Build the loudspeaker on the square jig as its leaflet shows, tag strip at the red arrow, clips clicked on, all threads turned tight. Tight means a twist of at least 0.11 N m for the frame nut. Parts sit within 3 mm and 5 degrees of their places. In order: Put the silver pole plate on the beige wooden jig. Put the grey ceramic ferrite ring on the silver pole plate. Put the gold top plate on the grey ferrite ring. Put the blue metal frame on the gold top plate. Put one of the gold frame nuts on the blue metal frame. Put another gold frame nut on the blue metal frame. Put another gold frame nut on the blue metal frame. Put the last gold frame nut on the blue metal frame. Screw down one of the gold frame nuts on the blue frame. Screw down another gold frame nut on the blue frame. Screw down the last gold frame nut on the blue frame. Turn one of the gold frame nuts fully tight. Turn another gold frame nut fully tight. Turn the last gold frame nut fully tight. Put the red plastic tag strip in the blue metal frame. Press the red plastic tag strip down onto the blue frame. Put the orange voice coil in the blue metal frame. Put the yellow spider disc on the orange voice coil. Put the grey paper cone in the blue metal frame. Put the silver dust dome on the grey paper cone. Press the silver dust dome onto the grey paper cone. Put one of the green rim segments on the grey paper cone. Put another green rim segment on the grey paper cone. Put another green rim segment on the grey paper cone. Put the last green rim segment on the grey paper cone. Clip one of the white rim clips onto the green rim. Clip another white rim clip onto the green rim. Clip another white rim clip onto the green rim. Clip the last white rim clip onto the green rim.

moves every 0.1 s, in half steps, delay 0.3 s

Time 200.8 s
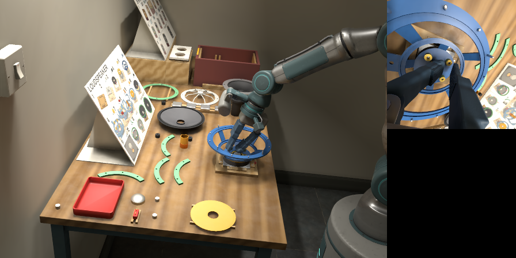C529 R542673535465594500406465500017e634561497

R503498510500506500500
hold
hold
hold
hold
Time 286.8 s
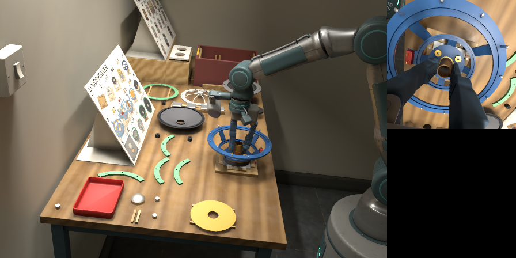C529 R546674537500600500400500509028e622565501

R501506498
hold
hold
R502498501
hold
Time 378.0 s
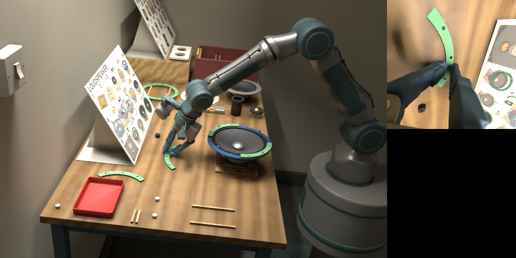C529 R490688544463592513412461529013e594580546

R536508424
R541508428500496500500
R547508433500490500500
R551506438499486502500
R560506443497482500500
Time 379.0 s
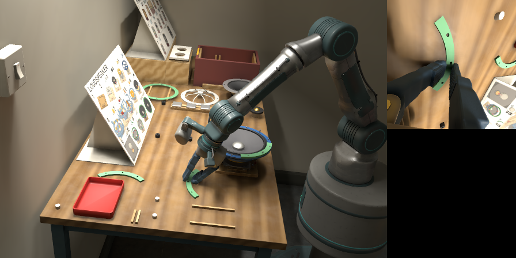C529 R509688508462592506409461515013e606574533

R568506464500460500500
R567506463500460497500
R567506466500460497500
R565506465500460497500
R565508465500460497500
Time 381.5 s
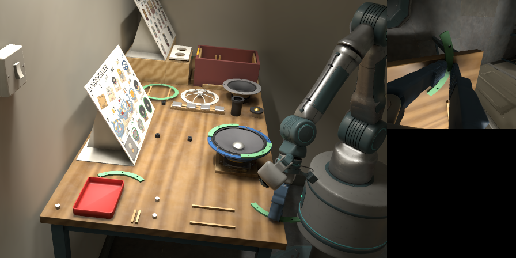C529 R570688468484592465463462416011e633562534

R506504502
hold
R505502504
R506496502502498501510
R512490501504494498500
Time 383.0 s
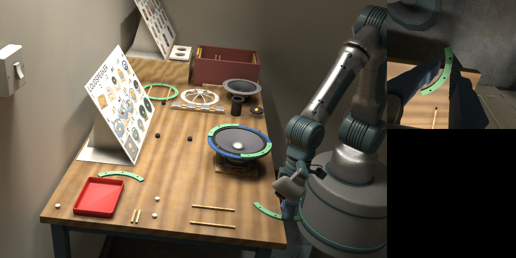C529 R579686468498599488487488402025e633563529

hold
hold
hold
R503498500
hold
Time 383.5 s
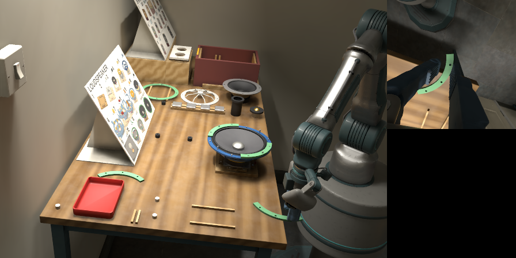C529 R582687468500600500500500400025e632565525

hold
R504498498
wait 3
R504502501500494500500
R506504499500488500500
R506510499500490500500
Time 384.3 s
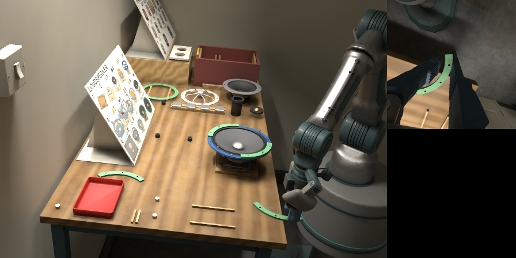C529 R583687467500600500500500400025e632565525

R503514500
R502514501
R502512501
R503510502
R502506504
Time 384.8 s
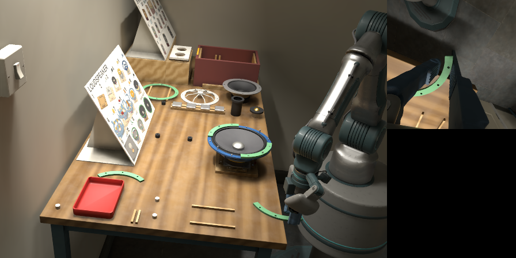C529 R583690467500600500506500400025e632566523

hold
hold
R503498502500500500488
hold
hold
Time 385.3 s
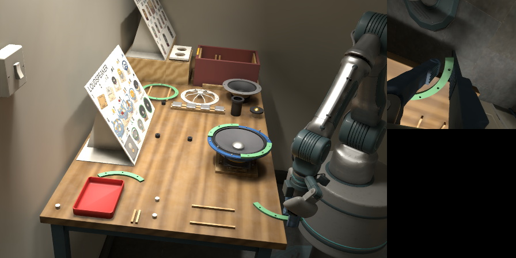C529 R583692467500600500506500400025e631566522

hold
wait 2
R503496500
R503486500
R502476501
R500470503
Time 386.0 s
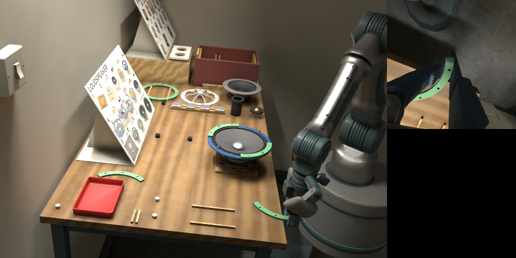C529 R583692467500600500506500400016e631566522

R497470500
R482476501
R465484503
R458490505
R461490505
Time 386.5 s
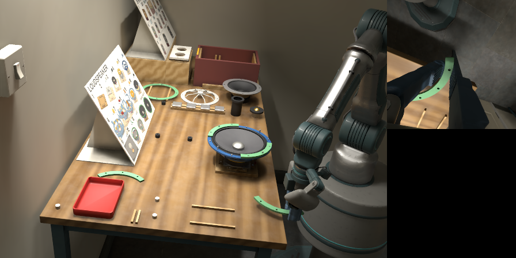C529 R582686467500600500506500400016e633565525

R476492504
R493496502
hold
hold
R501466511499492502500
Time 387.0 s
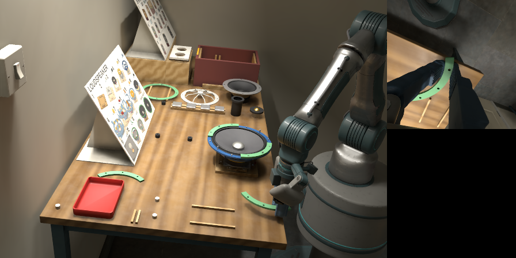C529 R573684468501600500506500400016e629566524

R500432523499482502500
R499408534500474500500
R497406543501466498500
R493414561501452498500
R490430578500438500500
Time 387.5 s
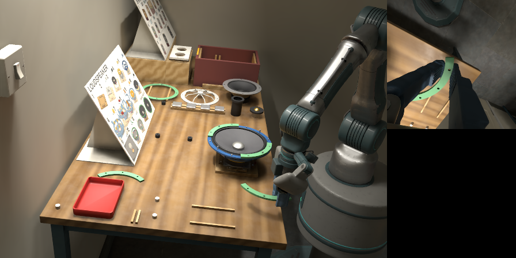C529 R573675472499600499515499401016e632564528

R489456593500426500500
R488478603503418500500
R486492609503412500500
R486498609502412501500
R488498610502412501500
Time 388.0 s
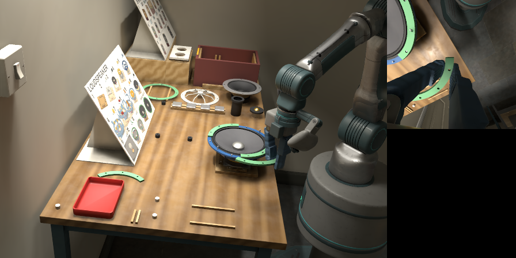C529 R570657491500600499565499424016e642559542

R488498610502412501500
R485500610503412500500
R485500610504412501500
R486500609503412502500
R488502610502414501500
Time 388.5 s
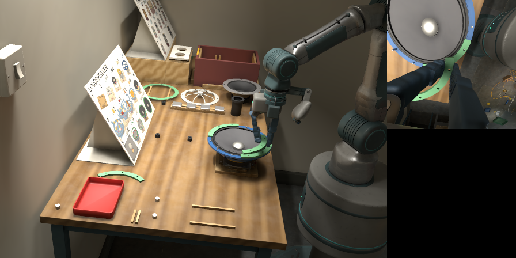C529 R566656520499600498600500497016e649558551

R486512609503414500500
R486524603503416500500
R490532588503430502500
R493534568503446502500
R498522539503468502500
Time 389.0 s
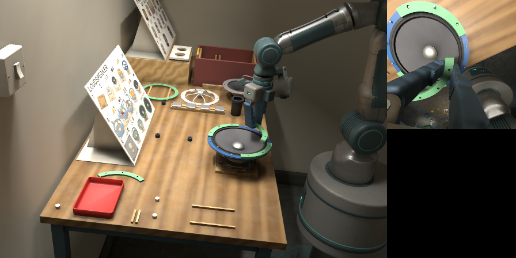C529 R562658550500600498571501571016e650557554

hold
hold
hold
hold
hold
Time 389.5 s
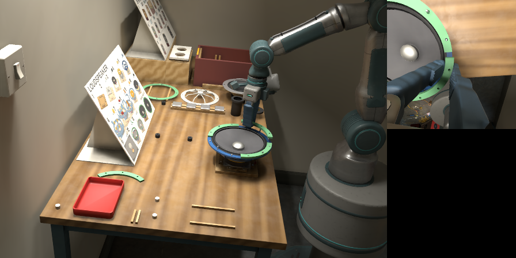C529 R560664562499600500543501590016e646558555

R500498500
hold
R500500500
hold
R502498501
hold
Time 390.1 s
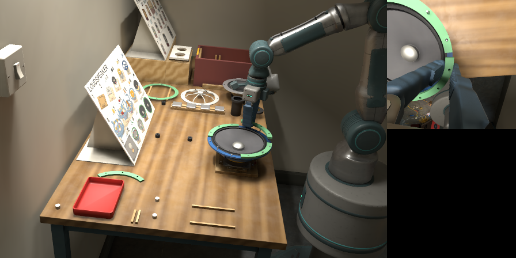C529 R560664562499600500543501590016e645558555

hold
R502500501500500497500
R502502501
R502504501
R502504501
R502504501
R501502498502498501500
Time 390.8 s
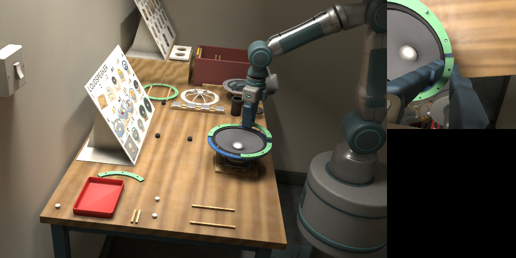C529 R559665562500600500543500590016e644558555

R501500498503494502500
R501500498503494502500
R500498500505496504500
R500498500506498505500
R502496501505500506500
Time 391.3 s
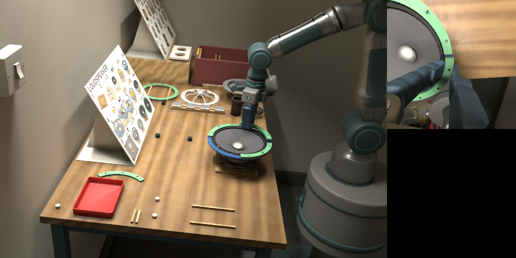C529 R559666562499600501542499591016e644558555

R502496501504500505500
hold
hold
hold
R503498500500500500510
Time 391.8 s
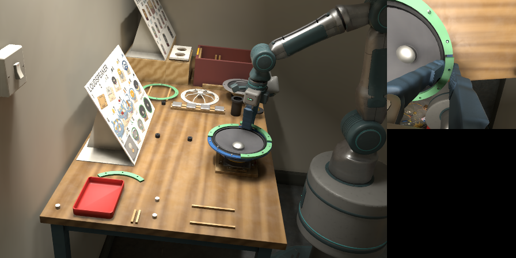C529 R559666562495600505540497592016e646558555

R503498500500500500505
hold
hold
hold
hold
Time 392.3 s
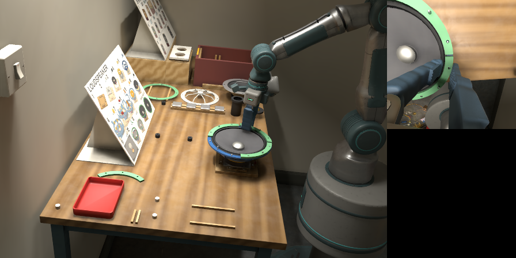C529 R559666562495600505540497592026e646558555

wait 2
R503496502
R503492502
R503482502
R502468501
R502468501
R502482501
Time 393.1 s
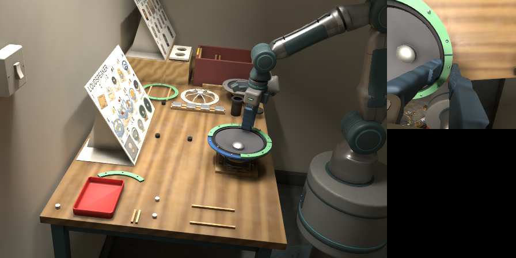C529 R559666562495600505540497592021e647558555

R503494500
hold
hold
hold
R481488485504498498497
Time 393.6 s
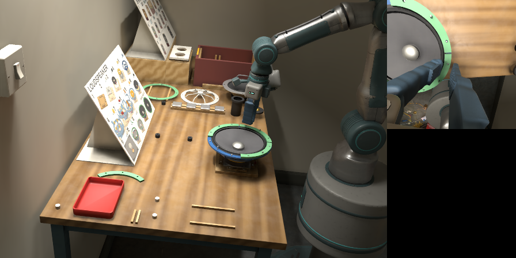C529 R559660562495600505540497592021e649558555

R460480466509496495500
R440480450513496493500
R429486442513496493500
R425492437513494493500
R427496438513494493500
R426498439513494493500
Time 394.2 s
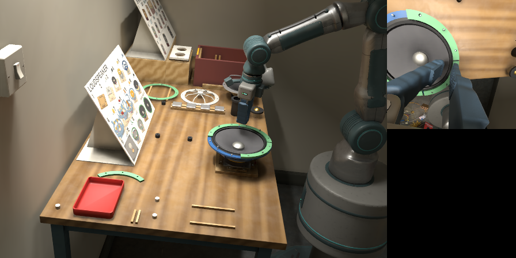C529 R551657556499599511538490592018e640559553

R424498438513492493500
R424502438513492493500
R426506439512494494500
R430524443512494494500
R438540449514494495500
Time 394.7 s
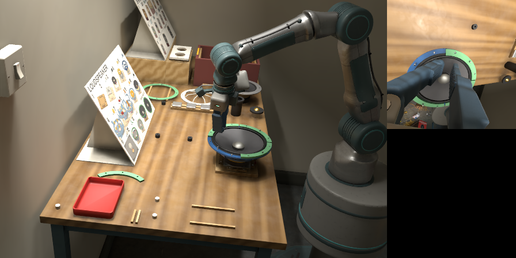C529 R530657539506597524531475592018e615567544

R452550460510496497500
R468548475506496499500
R486530489
hold
hold
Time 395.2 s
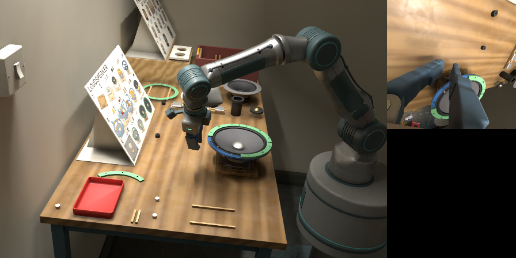C529 R512665524510593536525462589018e593584531

R503496502
R503498502500500500500
hold
B504502500
B514509500
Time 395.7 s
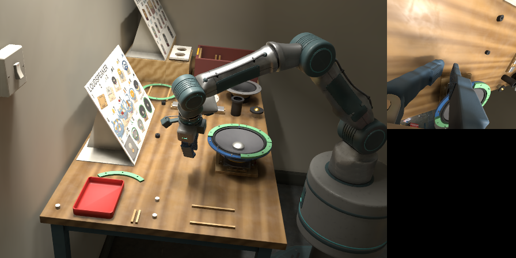C529 R510669522510592537524462589018e591586530

B527518500
B537524500
B541526500
B536523500
B526516500
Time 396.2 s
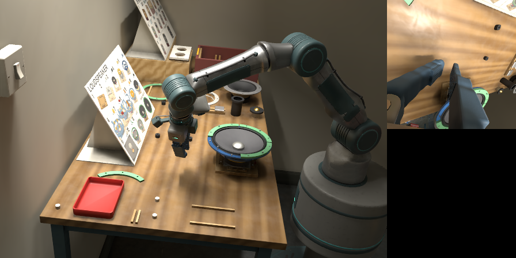C529 R501669521510592537524462589018e583587529

hold
hold
hold
hold
R497502500
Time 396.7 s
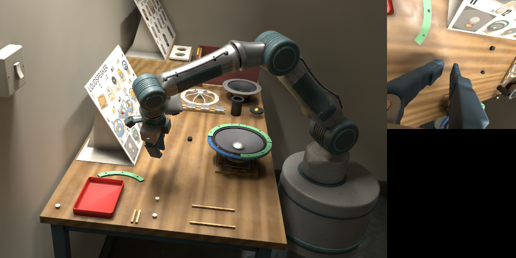C529 R485669520510592537524461589018e566586527

hold
hold
R471514495500496500500
R437530489500492500500
R415544485500490500500
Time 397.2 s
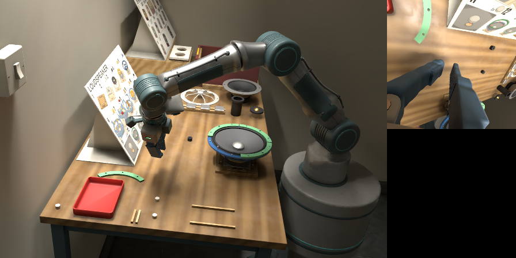C529 R485669520510592537524461589018e566587527

R413542485499490502500
R417540486499490502500
R427536489499490502500
R458522492
hold
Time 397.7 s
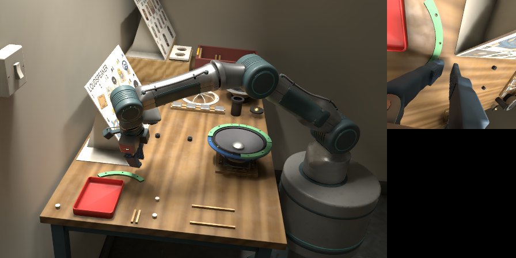C529 R466678516508592538517462591018e552603523

R503494500
hold
R502500501
R504508498
R507518498
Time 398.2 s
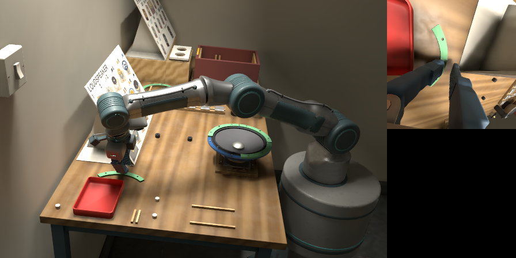C529 R458682515506593537514462591018e545618521

R507520498
R504516501
R503510500
R503506500
R503502500
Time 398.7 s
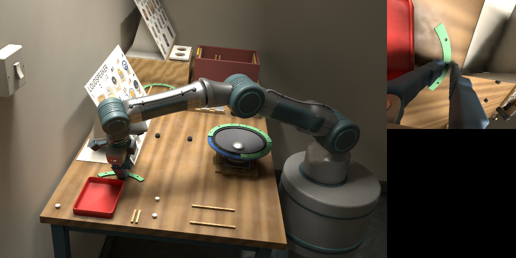C529 R459687514506592538514462591018e545618521

R503502500500498500495
hold
R507504501500502500500
R522504497500510500500
R541504496500518500500
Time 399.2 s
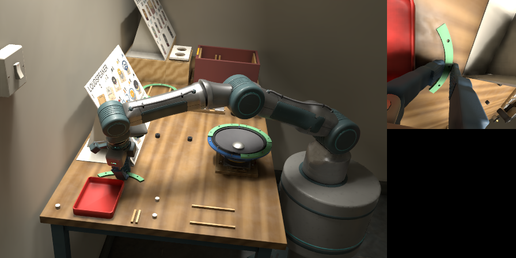C529 R459688514505593537513462592017e545619521

R556504493500526500500
R563506494501534498500
R562506492501538498500
R559506493501540498500
R555506492501540498500
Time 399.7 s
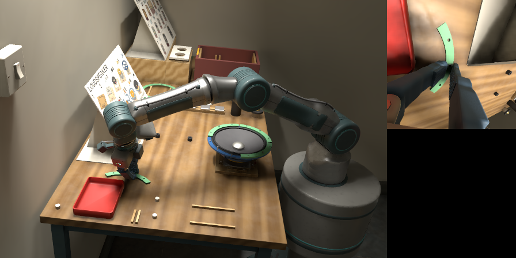C529 R467688512511593536528463589011e548613521

R549506493501540498500
R545506492501538498500
R541506494500538497500
R538504494500540497500
R535506494500540497500
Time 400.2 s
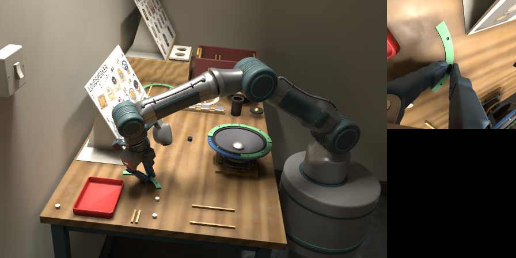C529 R480688510522593530558463573012e552605522

R533506493500540497500
R531506493500540497500
R528506494500538497500
R526508492500538497500
R526508492498540496500
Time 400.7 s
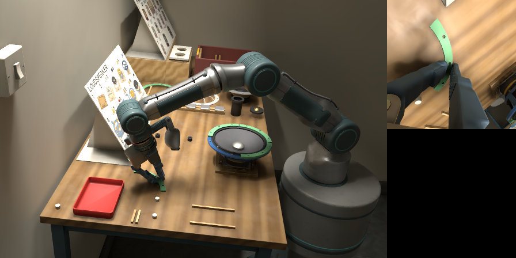C529 R487688507531593520580463547011e553602524

R525508491498540496500
R523508493500540497500
R522508492498540499500
R521508493498540499500
R518508494500540497500
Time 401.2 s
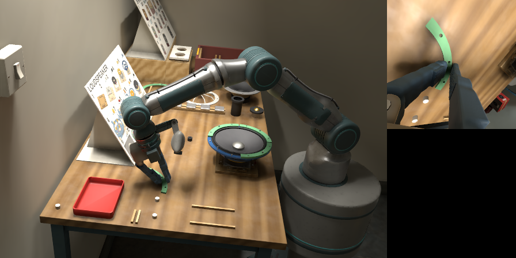C529 R492688505536593507591463517012e555599527

R518508494498540496500
R516508492497538498500
R515508491498538499500
R514510488500540497500
R513510487500540497500
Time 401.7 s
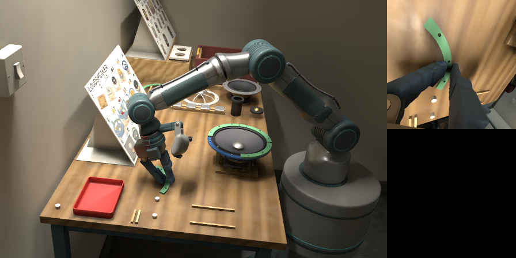C529 R495688503536593493591463483012e557594530

R511510489500540497500
R511510489498540499500
R510510490498540499500
R510510490498540499500
R510510490498540499500
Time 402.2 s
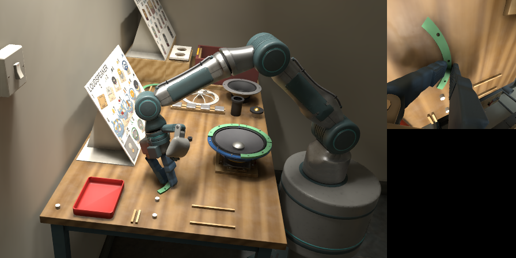C529 R497688500532593481580463452012e560590533

R510510490498540499500
R510510490498540499500
R512510491498540499500
R512510491498540499500
R513510493498540499500
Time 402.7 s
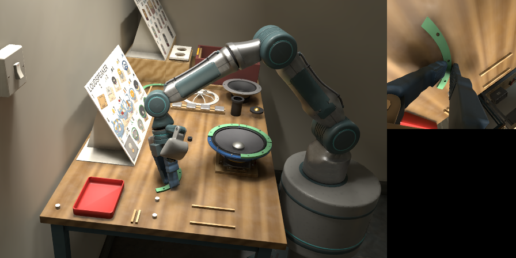C529 R498688498523593471558463427012e565585536

R513510493498540499500
R516510492498540499500
R519510492498540499500
R522510492498538499500
R523510490498538499500
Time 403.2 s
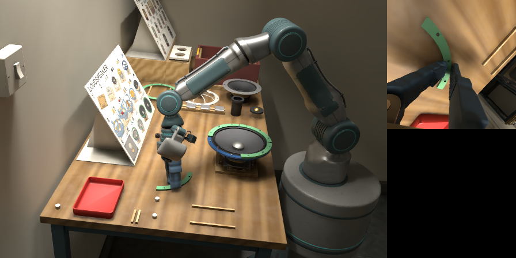C529 R499688496511593464528463412011e571579537

R525510487498540499500
R529510485498540499500
R531510486500540500500
R534510486500540500500
R534510486500538500500
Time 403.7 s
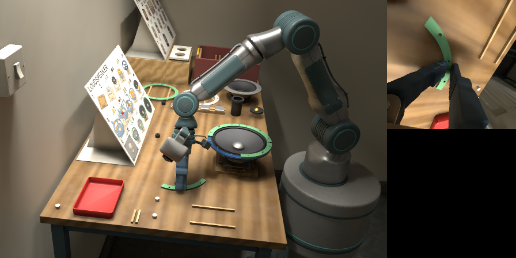C529 R503688494498592462495462408011e579574538

R533510487500534500500
R522510492498520499500
hold
R506506499
hold
